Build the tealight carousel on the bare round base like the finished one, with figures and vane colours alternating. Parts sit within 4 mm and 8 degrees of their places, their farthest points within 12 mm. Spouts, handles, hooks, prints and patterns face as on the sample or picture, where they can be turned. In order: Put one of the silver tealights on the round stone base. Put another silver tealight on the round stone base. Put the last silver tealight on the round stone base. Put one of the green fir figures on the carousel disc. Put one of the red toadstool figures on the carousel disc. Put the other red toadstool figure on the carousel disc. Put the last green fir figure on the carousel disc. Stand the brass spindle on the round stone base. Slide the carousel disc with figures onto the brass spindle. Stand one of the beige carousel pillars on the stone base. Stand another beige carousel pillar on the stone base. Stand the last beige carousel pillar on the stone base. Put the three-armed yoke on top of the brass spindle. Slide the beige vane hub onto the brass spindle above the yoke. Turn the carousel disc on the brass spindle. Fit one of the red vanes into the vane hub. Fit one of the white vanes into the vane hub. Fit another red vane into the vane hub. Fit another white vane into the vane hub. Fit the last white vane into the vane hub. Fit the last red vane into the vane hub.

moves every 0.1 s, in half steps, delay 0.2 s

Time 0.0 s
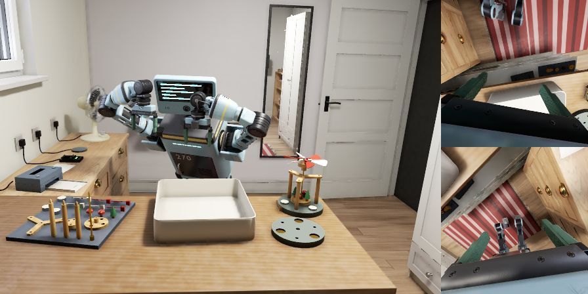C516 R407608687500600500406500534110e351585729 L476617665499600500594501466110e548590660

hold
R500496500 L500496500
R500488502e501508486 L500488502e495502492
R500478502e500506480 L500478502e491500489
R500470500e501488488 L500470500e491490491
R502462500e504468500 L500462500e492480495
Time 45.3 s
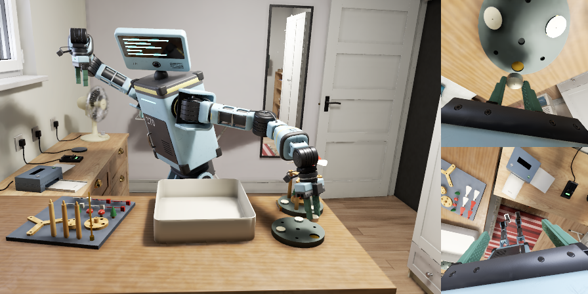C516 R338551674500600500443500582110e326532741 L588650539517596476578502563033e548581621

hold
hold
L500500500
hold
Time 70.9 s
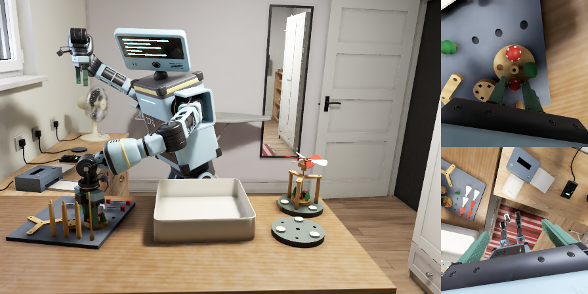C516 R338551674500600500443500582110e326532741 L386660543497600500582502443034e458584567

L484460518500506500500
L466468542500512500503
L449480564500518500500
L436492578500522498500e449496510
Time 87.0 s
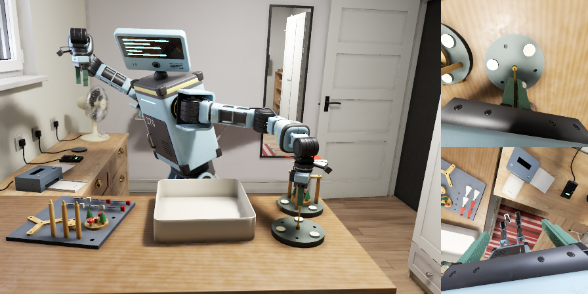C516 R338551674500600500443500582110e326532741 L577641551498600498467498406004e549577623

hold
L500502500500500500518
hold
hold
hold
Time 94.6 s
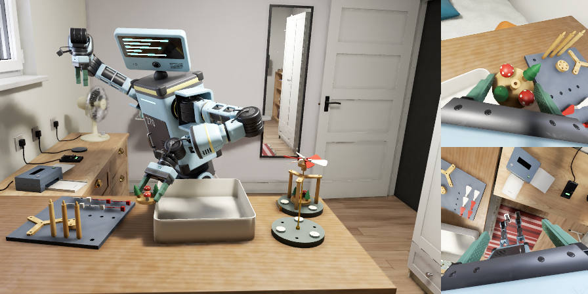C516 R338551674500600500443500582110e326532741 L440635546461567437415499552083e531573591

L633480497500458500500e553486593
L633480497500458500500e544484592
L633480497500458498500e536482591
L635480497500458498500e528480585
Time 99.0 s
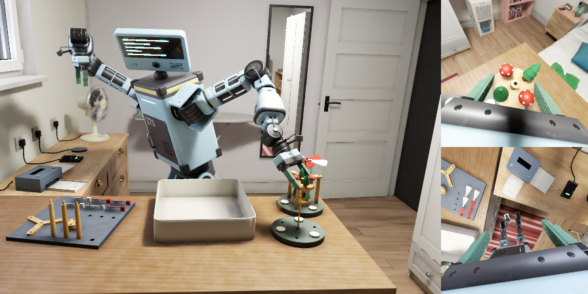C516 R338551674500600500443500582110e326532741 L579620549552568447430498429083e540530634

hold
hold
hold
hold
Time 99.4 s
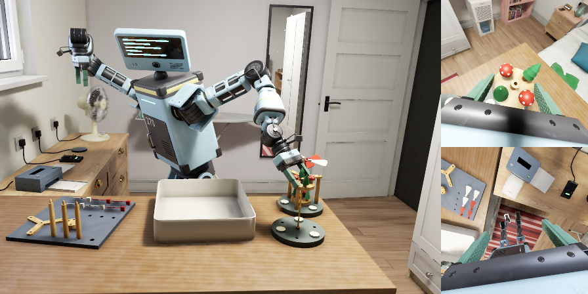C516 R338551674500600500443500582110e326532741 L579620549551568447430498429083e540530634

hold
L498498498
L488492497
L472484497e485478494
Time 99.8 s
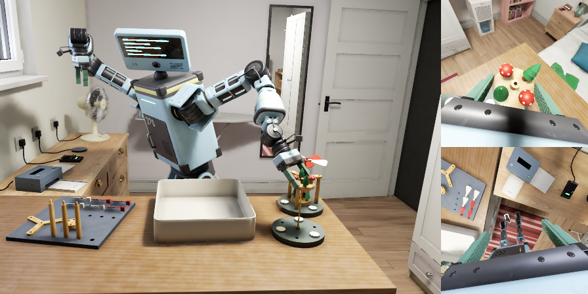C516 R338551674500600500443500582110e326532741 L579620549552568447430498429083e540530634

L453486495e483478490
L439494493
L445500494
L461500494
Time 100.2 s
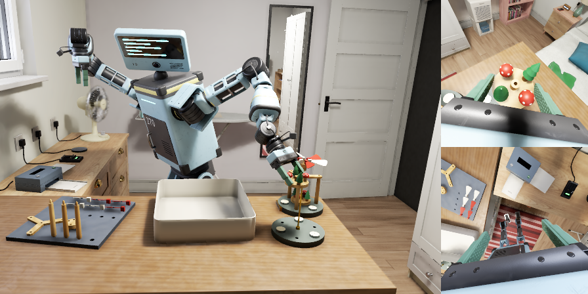C516 R337551674500600500443500582110e326532741 L571617548552568448430498429083e538527633

L479502496
hold
L498500500
hold
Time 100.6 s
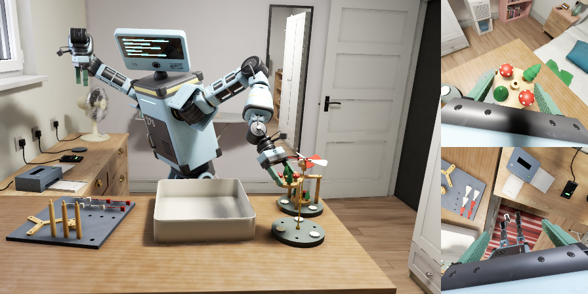C516 R338551674500600500443500582110e326532741 L564618547552568448430498429083e537526631

hold
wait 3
L518500502
L539500506
L551502506
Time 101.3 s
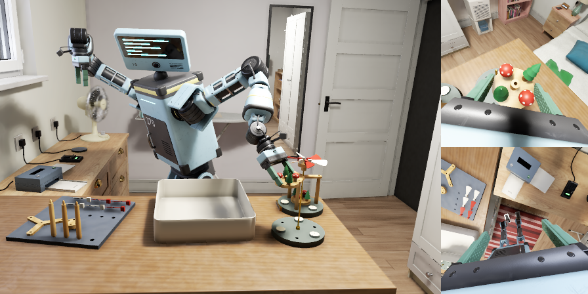C516 R338551674500600500443500582110e326532741 L564617547552568448430498429083e537526631

L555502506e509510509
L549502507
L537500506
L519500504
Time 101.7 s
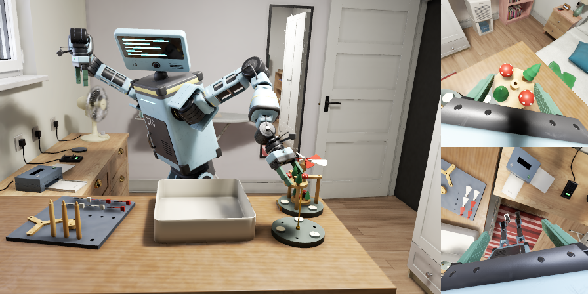C516 R338551674500600500443500582110e326532741 L574618548551568447430498429083e538527632

L506500501
hold
hold
hold
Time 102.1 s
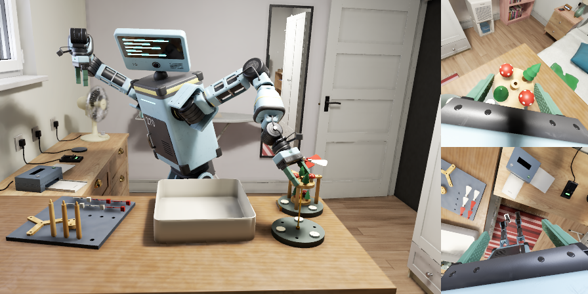C516 R338551674500600500443500582110e326532741 L579618549552568447430498429083e539528633

L500504500
L500508500
L500508500
L500508500
L500508500
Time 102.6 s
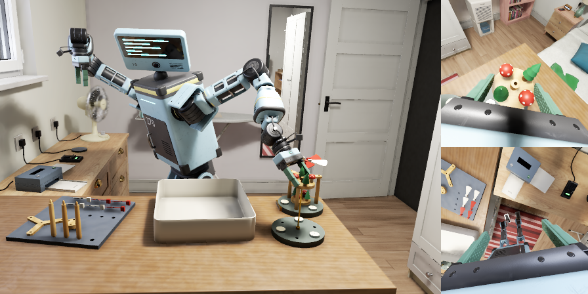C516 R338551674500600500443500582110e326532741 L579619549552568447430498429083e539528633

L500508500
L498512500
L500500500
hold
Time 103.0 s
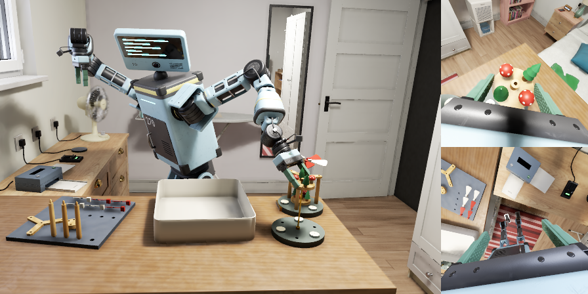C516 R337551675500600500443500582110e326532741 L579620549552567447430498428083e540530633

hold
hold
hold
hold
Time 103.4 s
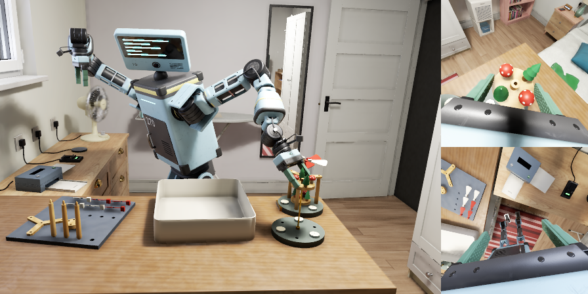C516 R338551674500600500443500582110e326532741 L579620549552568447430498429083e539529633

L498500500
L498498500
L498498500
hold
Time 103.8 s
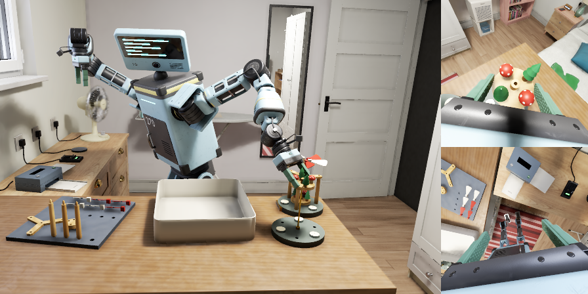C516 R338551674500600500443500582110e326532741 L579620549552568447430498429083e539529633

hold
hold
L500502500
L500506500
L500510500
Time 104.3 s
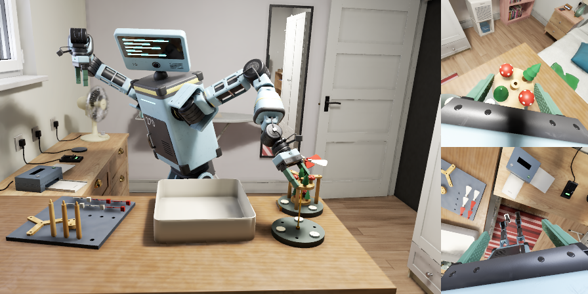C516 R338551674500600500443500582110e326532741 L579620549552568447430498429083e539529633

L500510500
L500508500
hold
hold
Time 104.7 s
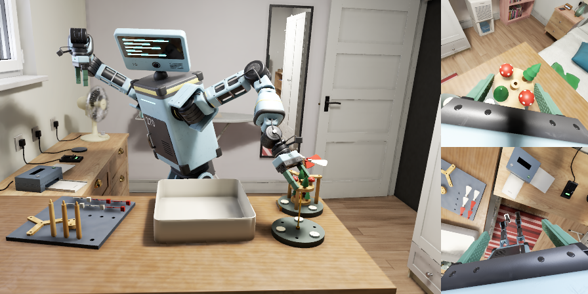C516 R338551674500600500443500582110e326532741 L579622549552568447430498429083e540530633

hold
L500516500
L500536500
L500554500
L500564500
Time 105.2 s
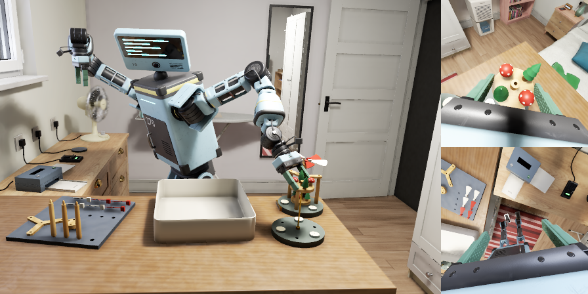C516 R337551674500600500443500582110e326532741 L579623549552568447430498429083e541532632

L500566500e526560495
L500566500e524562495
L500566502e519560492
L500568502e515558490
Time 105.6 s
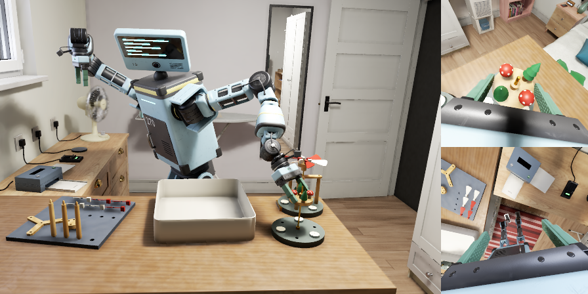C516 R338551674500600500443500582110e326532741 L579636549552568447430498429083e546543631

L498566500e511556489
L498562500e509554489
L500550500e505544491
L500534502e504530496
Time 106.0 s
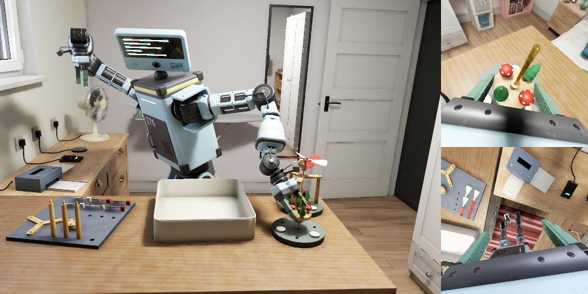C516 R338551674500600500443500582110e326532741 L579651549552568448430498428083e549556629

L500518502
hold
hold
hold
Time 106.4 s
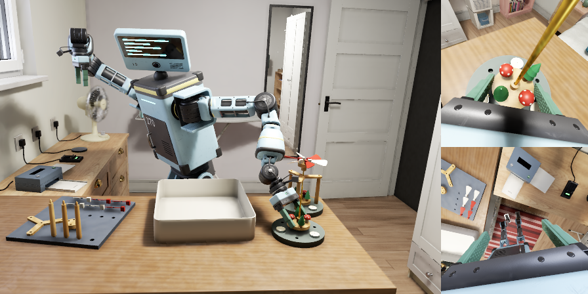C516 R338551674500600500443500582110e326532741 L579659549552568448430498428083e550563628

hold
L500502500
L500506500
L500508500
L500508500
hold
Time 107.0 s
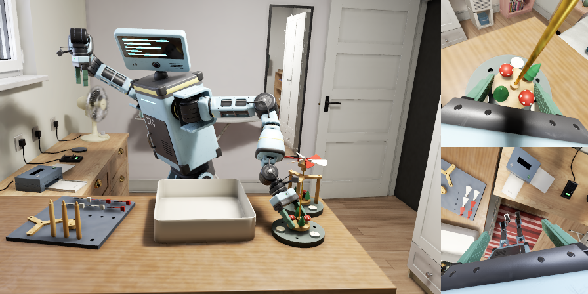C516 R338551674500600500443500582110e326532741 L579660549552568448430498428083e550563628

hold
hold
L500502500500500500518
hold
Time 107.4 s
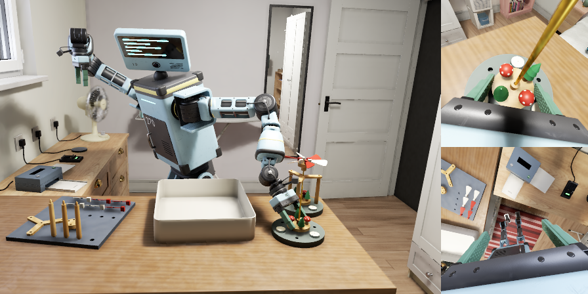C516 R338551674500600500443500582110e326532741 L579661549552568448430498428083e550564628

hold
hold
L496490504
L491476509
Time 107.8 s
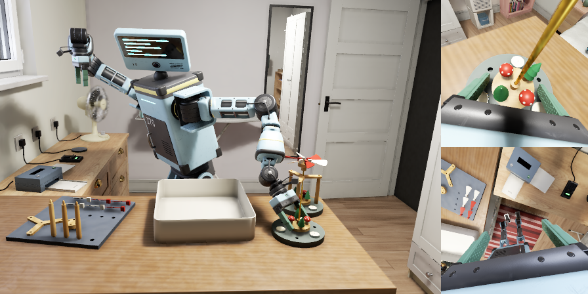C516 R338551674500600500443500582110e326532741 L579661549552568448430498428101e550564628

L487460511
L485452514
L481442512502500500500e486434504
L476434505502502502500e477424494
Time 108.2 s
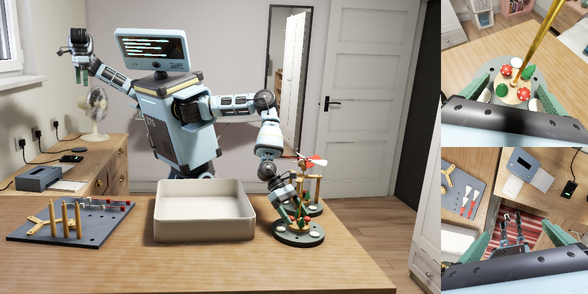C516 R338551674500600500443500582110e326532741 L577655551552568448430498428101e550560629

L455434495504502504500e473424489
L422440487507502507500e470430481
L395456482509504509460e466442470
L383476481511504509460e468460461
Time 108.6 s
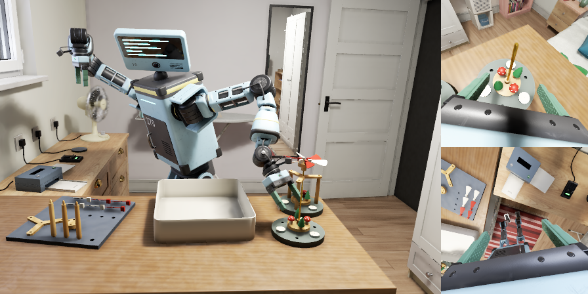C516 R338551675500600500443500582110e326532741 L569641552550570449429499429101e546544629

L377490480511506511460e471476457
L377494480511506511460e477488454
L379496479511504511469e479496454
L377496480511504511500e479504452
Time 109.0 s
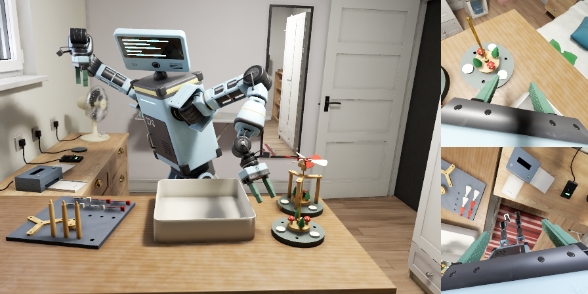C516 R337551674500600500443500582110e326532741 L543635548543577453427499432056e539535621

L377496480511506511500e481512452
L379494479511506511500e482520450
L377496482511506511500e482530446
L377496482511504509500e479538442
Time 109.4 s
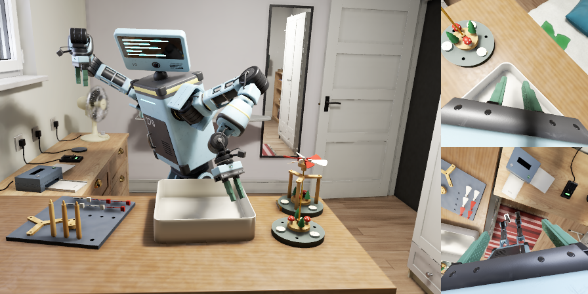C516 R337551674500600500443500582110e326532741 L516634543535584459424499434032e534535611

L377494480511504509500e477546438
L377494480511506511500e473554437
L377494480511506511500e467564435
L377496482511504509500e460576434
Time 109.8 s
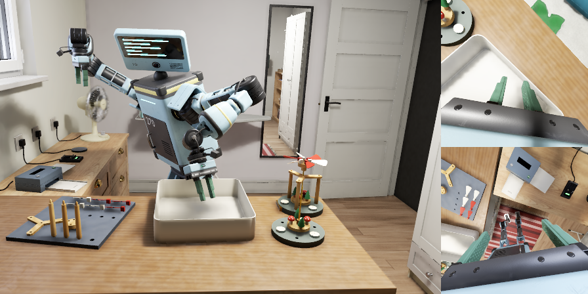C516 R338551674500600500443500582110e326532741 L489632539527590465422499437032e530544598

L377494482513504509500
L377492480511504511500
L377494480511506511500
L377494482511506509500
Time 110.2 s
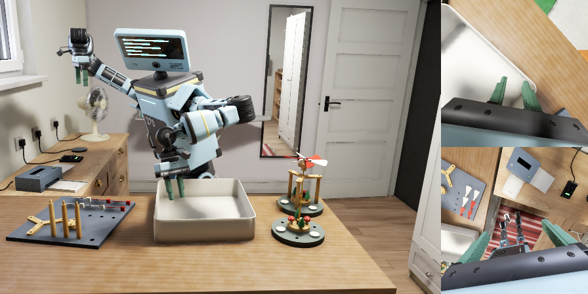C516 R338551674500600500443500582110e326532741 L462631535519594473420499440032e521560584

L375494482511504509500
L375494482511504509500
L375494482513506509500e378560471
L375494484513506509500
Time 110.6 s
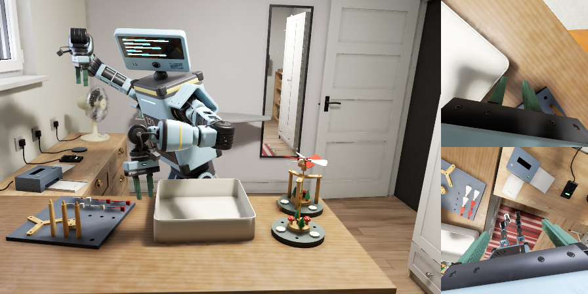C516 R338551674500600500443500582110e326532741 L435629531511598482418499443032e503582572

L377494484511504509500
L377496483511504507500
L379494481511506507500
L385494483511506509500
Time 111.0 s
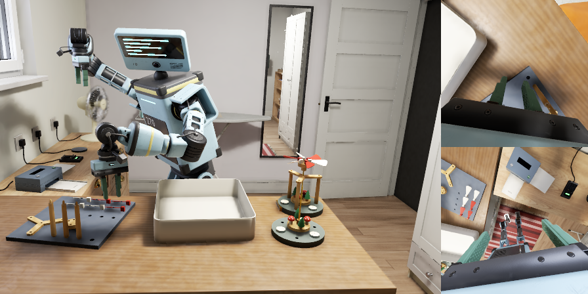C516 R338551674500600500443500582110e326532741 L408628527505600492416499446032e475592568

L406502486507504507500
L437514491504502504500
L467518494
L487510495500500502500
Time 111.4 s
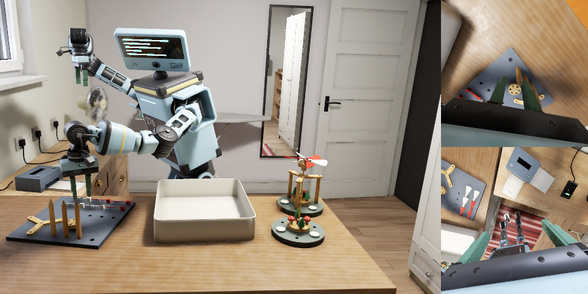C516 R337551674500600500443500582110e326532741 L386627525500600500414500449032e448589570

hold
L502500498
hold
hold
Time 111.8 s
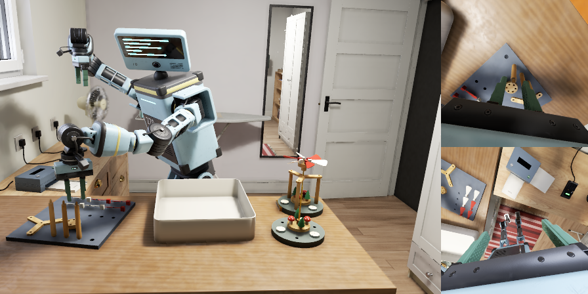C516 R338551674500600500443500582110e326532741 L383629524499600500414499450032e442588571

hold
hold
L500500500
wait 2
L495518509
L492536515498500502500
L493552511
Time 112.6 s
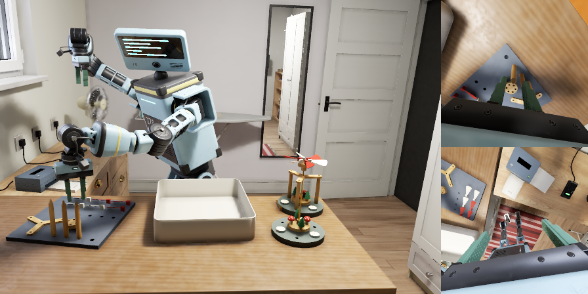C516 R338551674500600500443500582110e326532741 L383629524499600500414499449032e443588571

L498558502
L500562500
L500560500
L500552500
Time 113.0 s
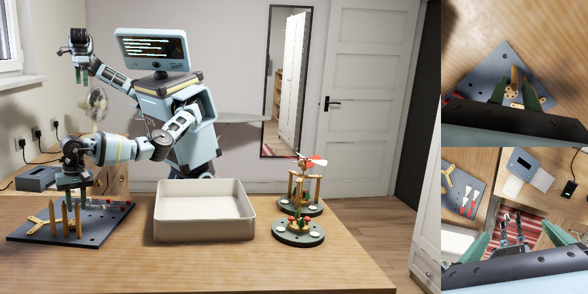C516 R338551674500600500443500582110e326532741 L382641526498600500414498449032e444594572

L500540500
L500522500500500500500
hold
hold
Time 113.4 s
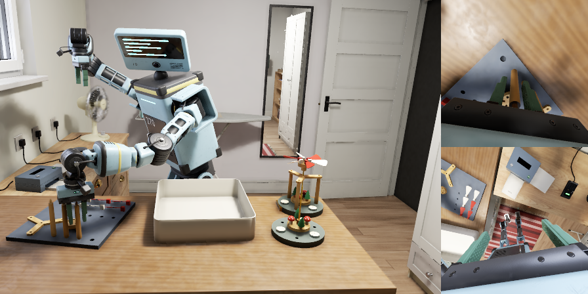C516 R338551674500600500443500582110e326532741 L382651526498600500414498449032e443598574

L500500500500500500468
hold
hold
hold
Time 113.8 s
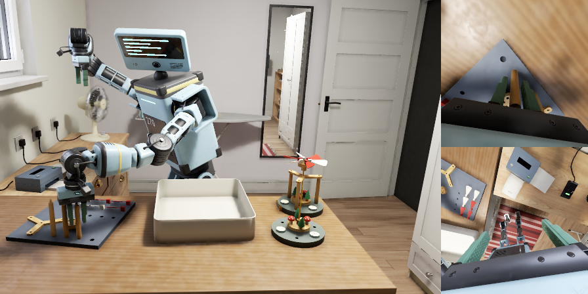C516 R338551674500600500443500582110e326532741 L382651526498600500414498449022e443599574

hold
hold
L500482500
L502462500
L508438501
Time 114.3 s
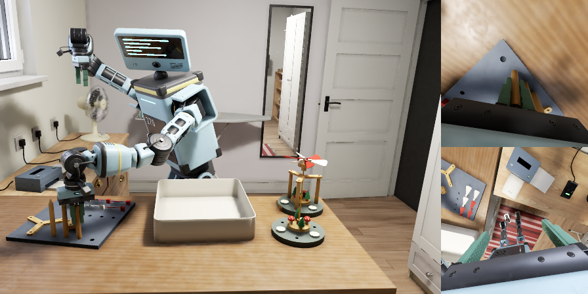C516 R338551674500600500443500582110e326532741 L382651526498600500414498449014e443599574

L519424504500498500500
L547416511500494500500e560478475
L576422518502490500500
L603440523502488500500
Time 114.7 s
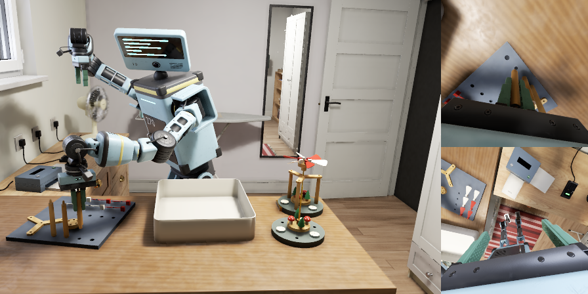C516 R337551674500600500443500582110e326532741 L385637526498600499414498448014e446595572

L616460525502488500500e629482486
L624478528502488500500e640472496
L624488530502486500500e638468509
L624490530502486500500
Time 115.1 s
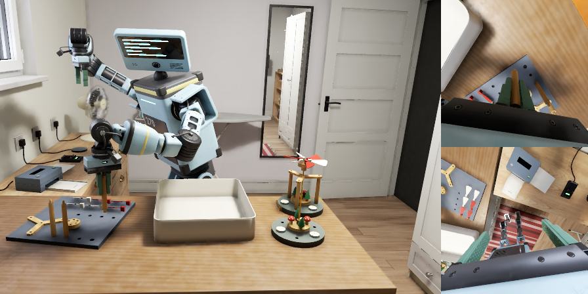C516 R338551674500600500443500582110e326532741 L407625531498600499419498441014e470592567

L626494530502486498500
L626492530502486500500
L626490530502486500500
L626490530502488500500e602376569
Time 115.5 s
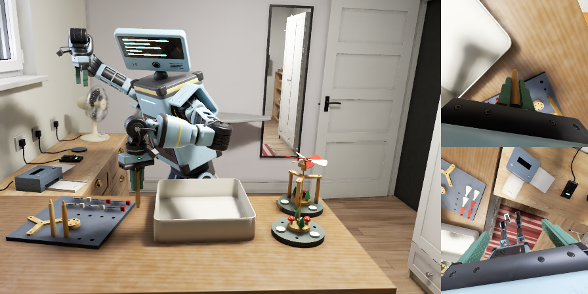C516 R338551674500600500443500582110e326532741 L434623538499600499426498433014e500582571

L626490530500488500500e588384581
L624490528500486500500
L624490528502486500500
L626492528502486500500
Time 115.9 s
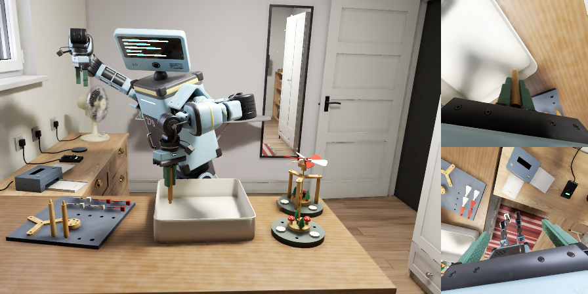C516 R338551674500600500443500582110e326532741 L461621544499600499433498426014e523558586

L624490528500486500500
L624488528500486500500
L624490530500488500500
L624490528500488498500e533488581
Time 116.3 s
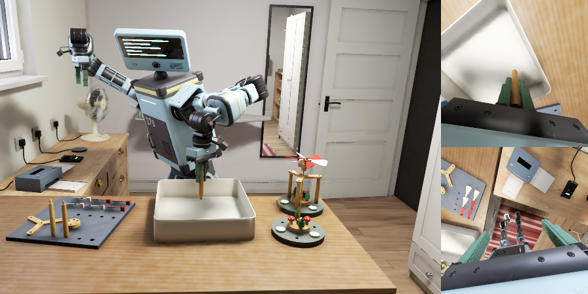C516 R338551674500600500443500582110e326532741 L488619551498600499441498419014e535542605

L623490524502486498500
L623490520502486500500
L625492518500486500500
L627492516500486498500
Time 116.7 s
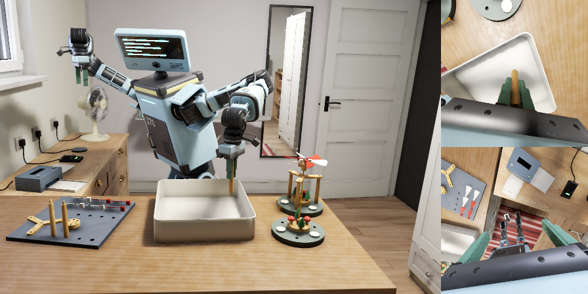C516 R338551675500600500443500582110e326532741 L516617556498600499449498414014e542539624

L626490512500486498500
L625490506500488498500
L625490500500488498500
L626492494500486500500
